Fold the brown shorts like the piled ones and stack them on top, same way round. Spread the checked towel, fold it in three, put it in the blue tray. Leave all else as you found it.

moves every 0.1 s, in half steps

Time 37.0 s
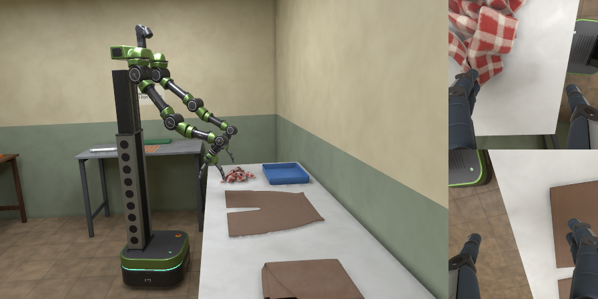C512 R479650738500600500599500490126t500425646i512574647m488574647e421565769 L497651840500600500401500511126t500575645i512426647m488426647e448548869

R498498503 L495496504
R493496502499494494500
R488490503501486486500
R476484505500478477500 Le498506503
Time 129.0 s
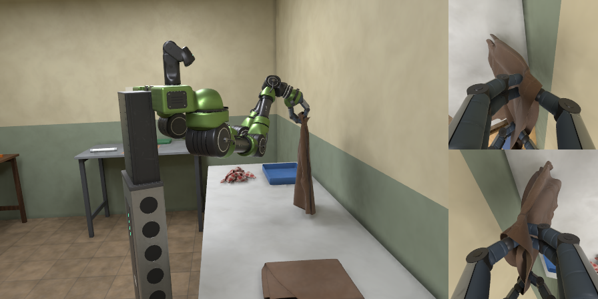C512 R598557652541591507410539521000t500493641i512509644m488510644e530574598 L606556683534591476590461480000t500508642i512491644m488491644e521575668

B486506479
B475510463
B466514449
B459518439
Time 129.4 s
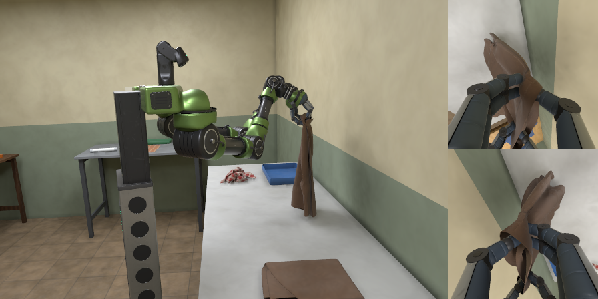C512 R597557636541591503413539529000t500493641i512509644m488510644e523575590 L608557666531591473588461471000t500508642i512491644m488491644e521575660

L492494494 B454520433
B452521429
B453521428
Lt500480489 B456521432
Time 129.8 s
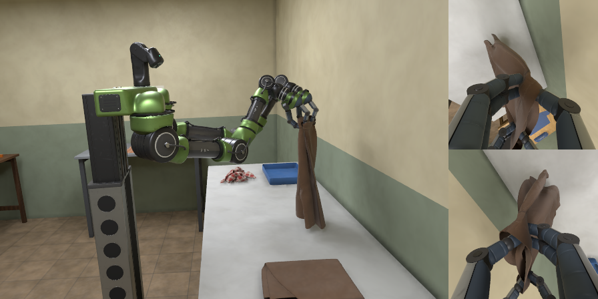C512 R588556608541591495420539545000t500493641i512509644m488510644e506574574 L604556636526591468581461456000t500508642i512491644m488491644e518575643

B460518439
B467514449
B475510462
Rt500518490 B485506477
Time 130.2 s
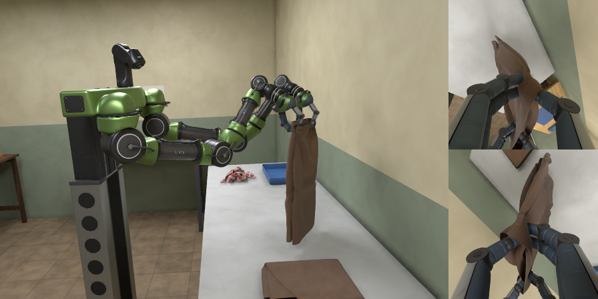C512 R575556582540591488429539559000t500494641i512509644m488510644e491574565 L596556607520591464572461442000t500507642i512491644m488491644e514575632

L502500497500502500500 B495503490
Rm500482492 B501503492
B504507484
B505512472
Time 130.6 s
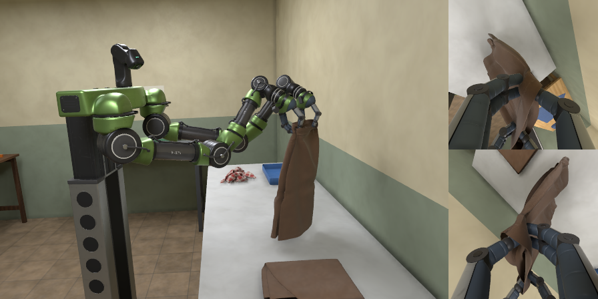C512 R576557577539591486431539561000t500494641i512509644m488510644e490574564 L598557601518591463569461439000t500507642i512491644m488491644e515574629

B507516462
L492496501 B508519453
B510523444
B512526436
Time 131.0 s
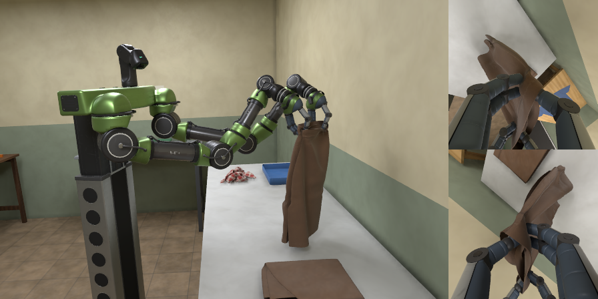C512 R579556564538591482439539569000t500494641i512509644m488510645e493574559 L603556585514591461561461431000t500507642i512491644m488491644e527575620

B513528430
B514530425
B515531422
B516532420
